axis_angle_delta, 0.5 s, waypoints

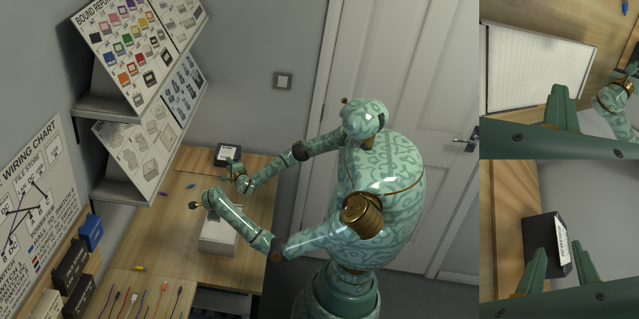R 613 -358 87, 58 -81 -11, 6 -9 99, 34. L 567 49 162, 5 -54 -84, 4 -84 54, 0. Base. Camera 289 1261 1375, 13 -78 -61, -98 -20 5

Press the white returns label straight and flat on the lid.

right position: 2.0 -2.8 -0.7; rotation: -0.76 -0.46 0.45 0.3; gripper: 2.0
left position: 0.0 -0.1 0.0
base: 0.0 0.0 0.0
